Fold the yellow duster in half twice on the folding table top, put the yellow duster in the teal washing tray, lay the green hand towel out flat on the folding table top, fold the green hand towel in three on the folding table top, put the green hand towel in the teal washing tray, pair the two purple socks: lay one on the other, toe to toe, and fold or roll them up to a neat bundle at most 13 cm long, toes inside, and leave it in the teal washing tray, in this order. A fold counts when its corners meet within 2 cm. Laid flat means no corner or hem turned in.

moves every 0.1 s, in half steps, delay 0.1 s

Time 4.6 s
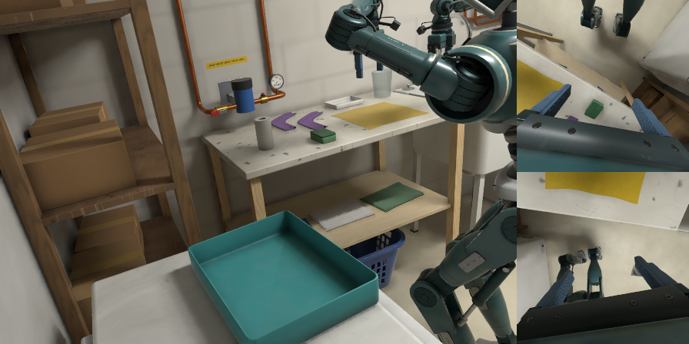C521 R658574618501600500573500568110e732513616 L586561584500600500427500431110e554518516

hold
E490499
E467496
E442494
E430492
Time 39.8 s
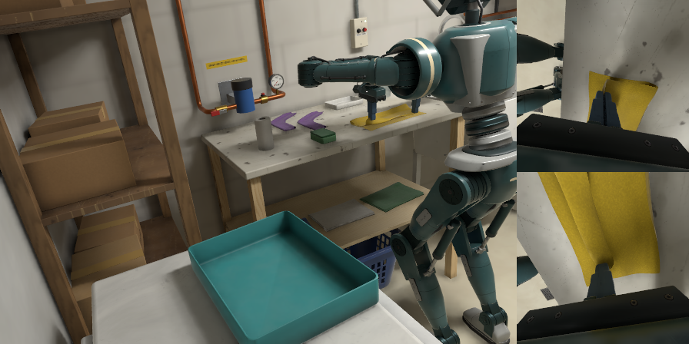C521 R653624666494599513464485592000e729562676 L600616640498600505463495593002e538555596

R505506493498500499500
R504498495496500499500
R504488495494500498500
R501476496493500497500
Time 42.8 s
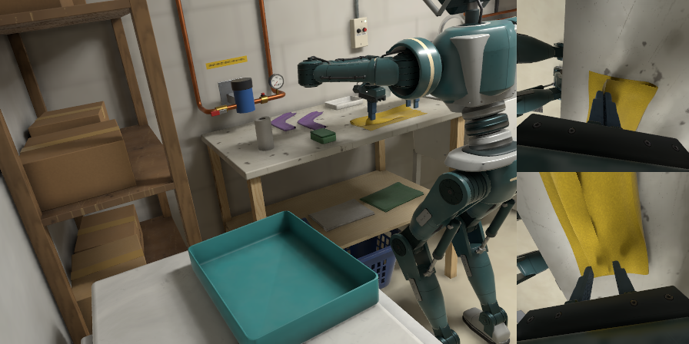C521 R651620669500600499463501593036e726560676 L600616640498600505463495593002e538555596

R501524503
R500522500
R500518500
R500512500
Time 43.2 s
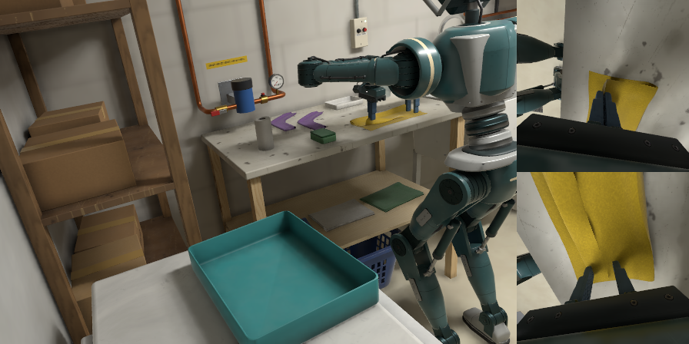C521 R651624669500600499463501593036e726562676 L600616640498600505463495593002e538555596

hold
hold
R501508498500498500492
R502510494500498500490
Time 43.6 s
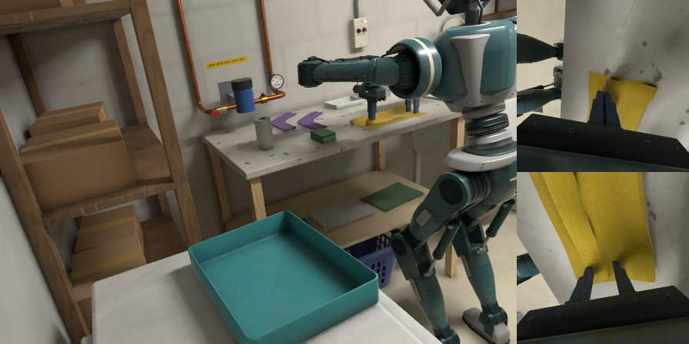C521 R651625669500600499463501593035e726563676 L600616640498600505463495593002e538555596

R503510493500500500490
R504510491502502501490
R506510491509500504490
R506510491513500505491
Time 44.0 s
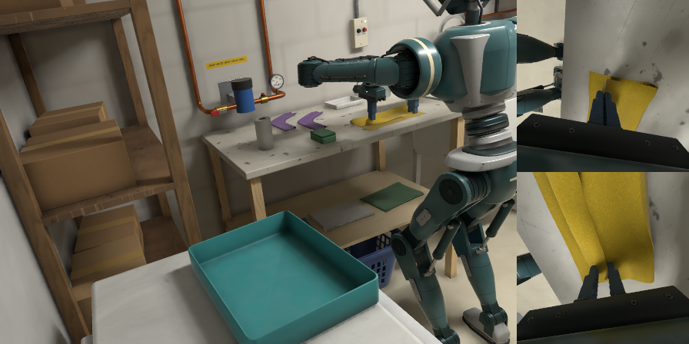C521 R651624668499600503463497593014e726562676 L600616640498600505463495593002e538555596

R506510490513500505500
R506510491511500504495
R506510490
R506512491
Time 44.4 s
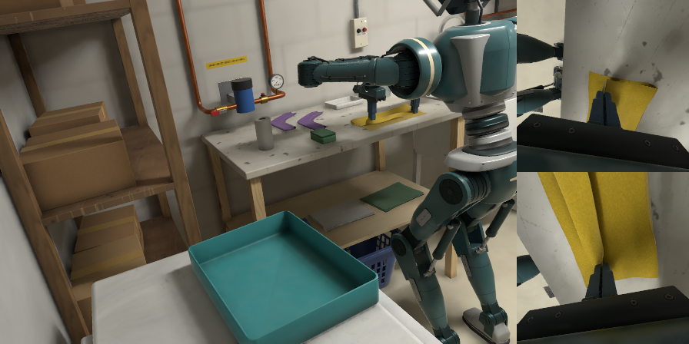C521 R652624666495599511463488592002e728562676 L600616640498600505463495593002e538555596

R505510493
R505508493
R504500495
R504490495496500499500
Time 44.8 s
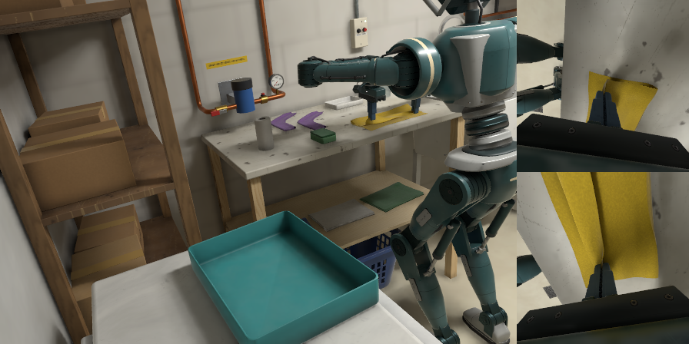C521 R652624665496599510463489592002e728562676 L600617640498600505463495593002e538555596

R502478494494500498500
R502468494493500497500
R501472496e497476501
R501478496496500499500e496482500
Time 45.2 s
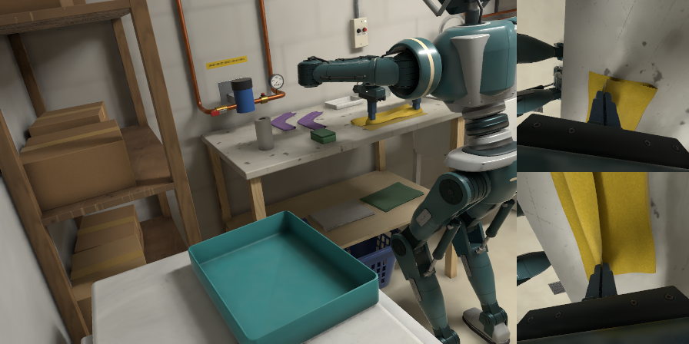C521 R653619664497600506463493593002e728559676 L600616640498600505463495593002e538555596

hold
R500496500498500499500
hold
hold
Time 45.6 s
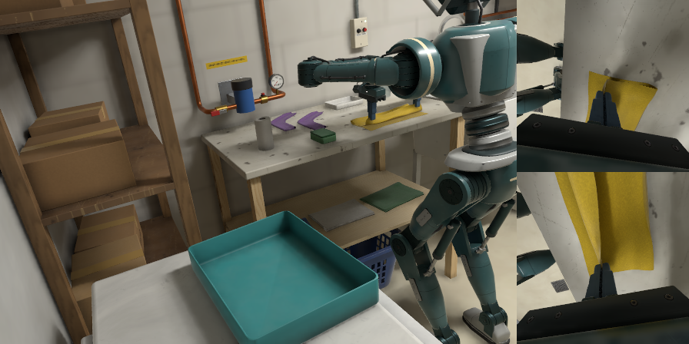C521 R653617664498600505463495593002e728558676 L600616640498600505463495593002e538555596

hold
R503502499504500501500 L500502500504500501500
R505502498509500504500 L499502497509500504500
R508504497517500505500 L497504492517500507500
R511504494525500508500 L496508490522500509500
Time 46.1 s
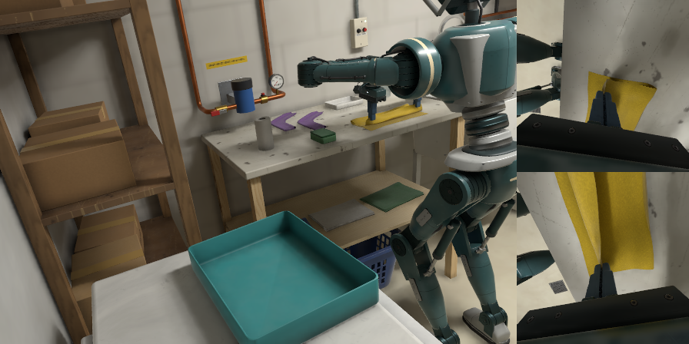C521 R654617663496599510463490592002e729558676 L600617639496599510463489592002e538555595

R514508493529500509500 L496510490526502510500
R514510493530500510500 L497512490530500512500
R511512494528500511500 L500512489528500511500
R507512492524500510500 L501510492524500510500
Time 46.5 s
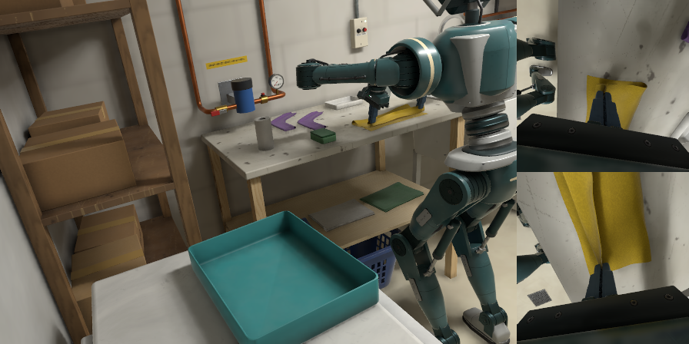C521 R656619662488594531465467587002e732560675 L599619637488595530465467588002e536558592

R505510493519500506500 L500510494519500507500
R504506495514500503500 L501506496513500505500
hold
L500502500
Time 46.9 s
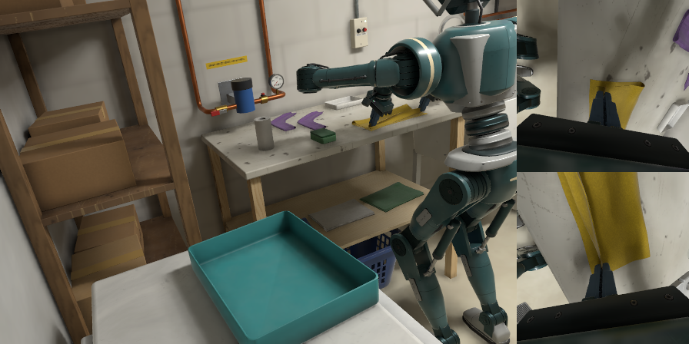C521 R657621660484589542466455583002e731561675 L599621636484589542467455583002e537560593

hold
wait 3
R500502500 L497500501
R500502500501502503500 L497500503502500501500
L495500507
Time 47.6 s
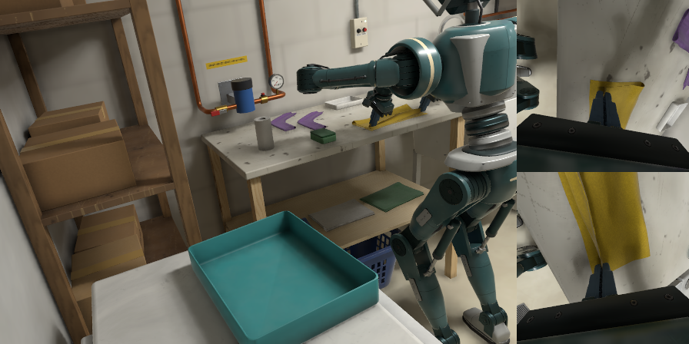C521 R657621660484589542466455583002e731562675 L599621636484589542467455583002e537560593

R502502501502500501500 L494502509501500503500
L494502509
R501502503502500501528 L495500507502500501528
L497500503
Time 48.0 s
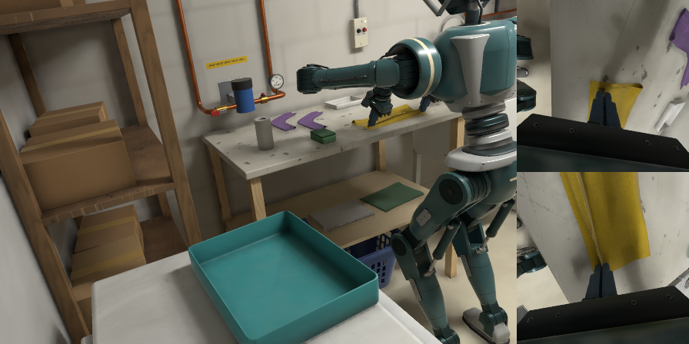C521 R658621660483588543468453582002e731562675 L598621638483588543468453582002e537560593

hold
hold
hold
hold
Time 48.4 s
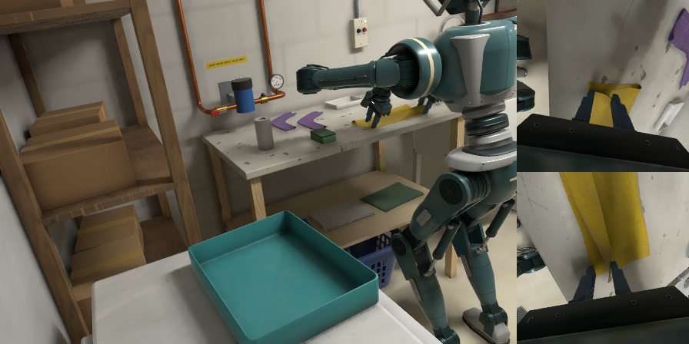C521 R658621661482588544468453582030e731562675 L598621638483588544468453582030e536560592

R499500497
R500500494494500498500 L501500496494500498500
R504500491489500496500 L504500489489500496500
R505502487481500493500 L507500481481500493500
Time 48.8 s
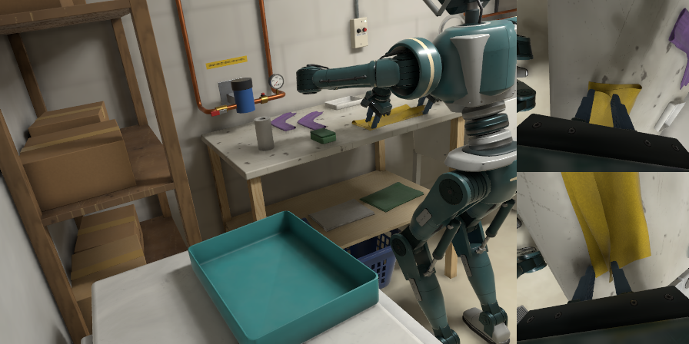C521 R658621660483589542467454583030e731562675 L598621638483589542467454583030e536560592

R508502480474500490500 L510500476474500490500e500484500
R509494478470500490500e507482499 L510496476470500488500
R508486480468500489503e507480499 L509488478470500488503
R504470489470500488500 L506472485470500488500
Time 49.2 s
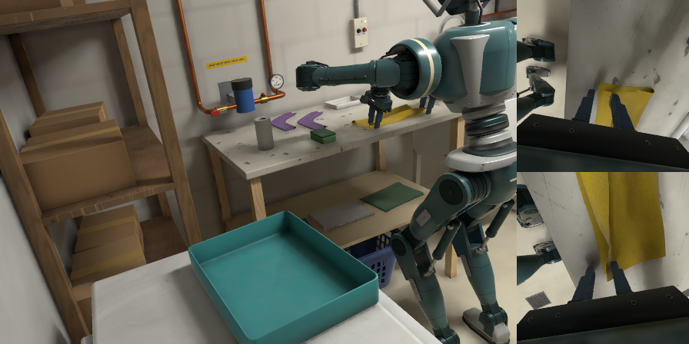C521 R660621655491597523465476590030e733559675 L600620632491597523464476590031e536556591

R500456500472500489508 L503456497472500489505
R492446520477500493500 L498448521478500491500
R484444541484500496504 L492444542483500493504
R477450558491500496500 L485450559
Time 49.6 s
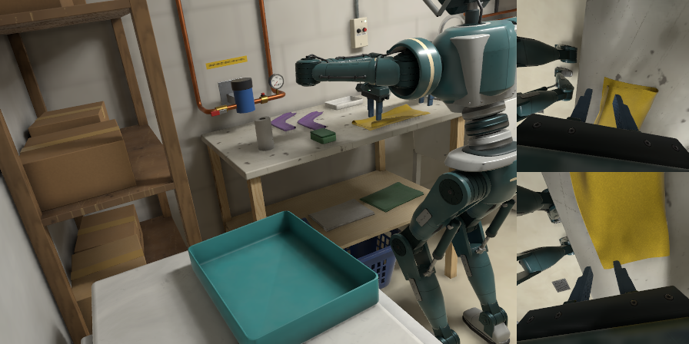C521 R659610658498600504464496593042e733554675 L600610634499600504463496593042e537551593

R475458568494500498500 L481460568496500499500
R480472555 L484472556
R486484535 L488482534497500501500
R493490517 L495492517
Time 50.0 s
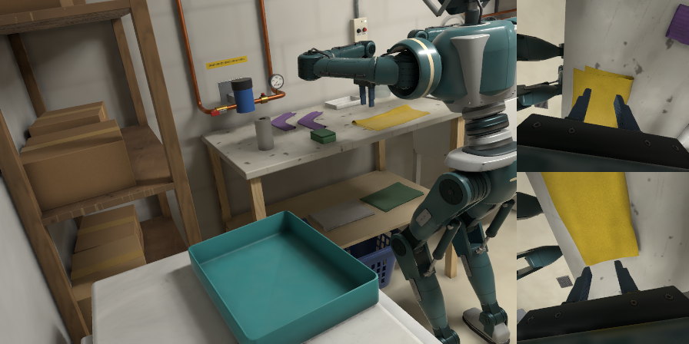C521 R654603669499600500464500593042e730552676 L597603646500600500463500593042e539549597

R498498506500500500503 L498498506502500501503
hold
hold
hold
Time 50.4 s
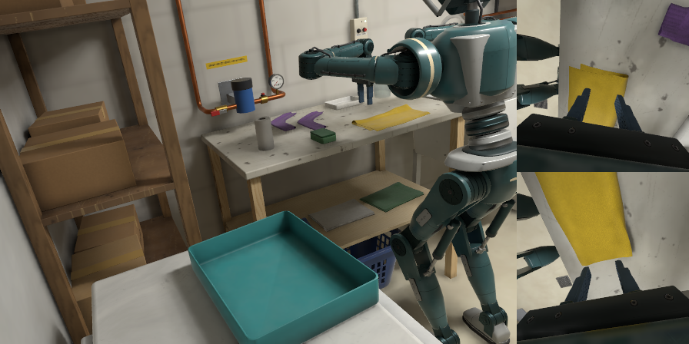C521 R653602672499600500464500593045e729552676 L597601648500600500463499593045e540548598

hold
L500510496500504500500
L497520492500512500505
L494536487500520500500
L495550481500528500506e489520485
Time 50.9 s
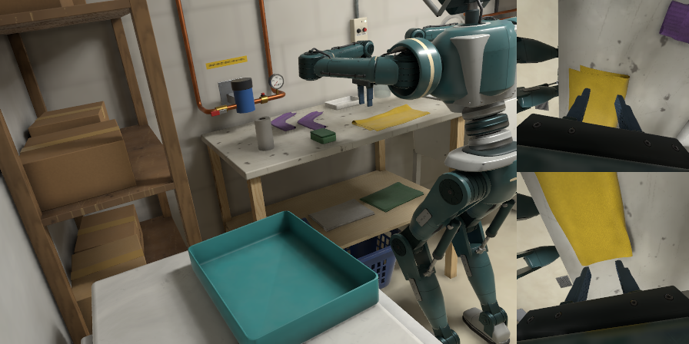C521 R653602672499600500464500593045e729552676 L596605647500600501469499595050e539551597

L494556478500532500500e488520482
L494556478500532500500e488524482
L494552483500526500500e491524485
R500500500 L496546488500518500500e494518493
